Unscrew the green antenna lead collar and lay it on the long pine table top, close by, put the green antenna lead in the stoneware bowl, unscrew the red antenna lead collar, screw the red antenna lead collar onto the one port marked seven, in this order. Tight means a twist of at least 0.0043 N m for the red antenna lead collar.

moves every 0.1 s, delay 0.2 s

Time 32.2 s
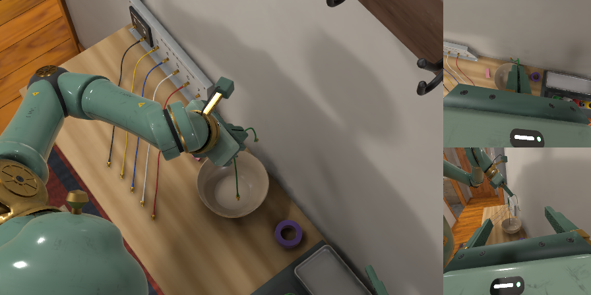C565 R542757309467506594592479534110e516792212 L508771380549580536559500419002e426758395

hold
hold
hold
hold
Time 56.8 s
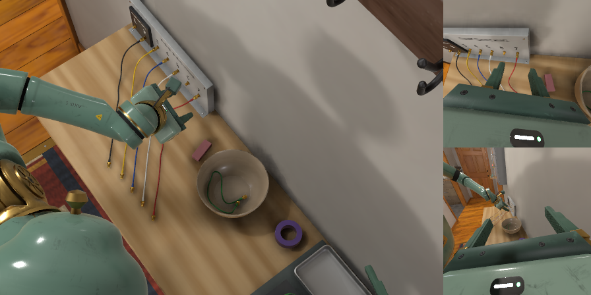C565 R542757309467506594592479534110e516791212 L477815420536572559556534424051e390746393

hold
hold
hold
hold
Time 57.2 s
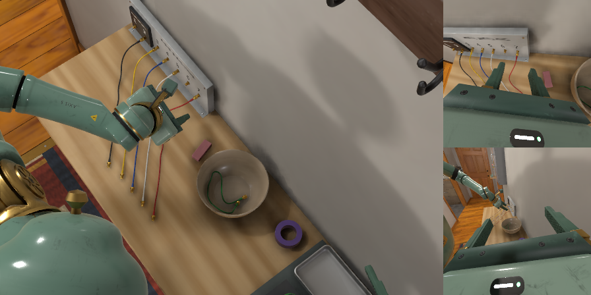C565 R542757309467506594592479534110e516791212 L476813419536572559556534424051e390745393

hold
hold
hold
hold
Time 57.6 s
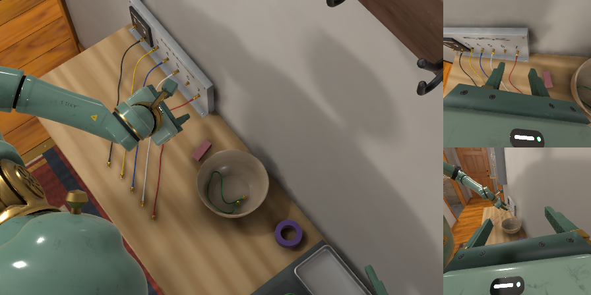C565 R542757309467506594592479534110e516791212 L476814419536572559556534424051e390745393

hold
L500501500
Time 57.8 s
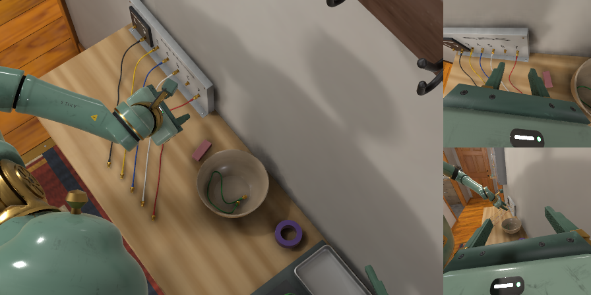C565 R542757309467506594592479534110e516791212 L476814419536572559556534424051e390745393

done
